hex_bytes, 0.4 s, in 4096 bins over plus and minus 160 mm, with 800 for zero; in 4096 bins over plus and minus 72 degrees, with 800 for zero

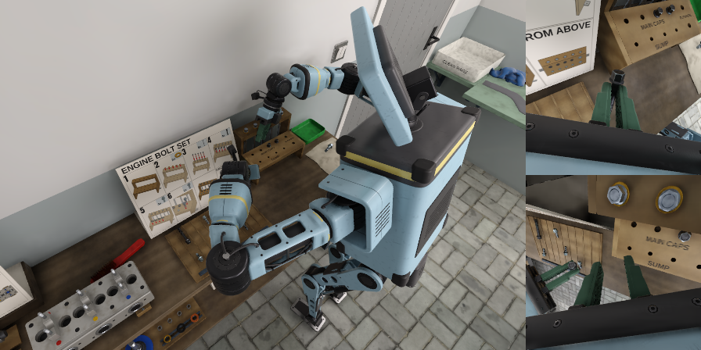R 45 793 863, -25 91 -33, 46 41 79, 30. L 2 851 721, 18 77 62, 97 -25 3, 9. Base. Camera 1002, 5 76 65, 100 -7 0

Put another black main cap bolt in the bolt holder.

79359A86094C73A73FBAE9F79388A874F8BA8F3FEE800800800
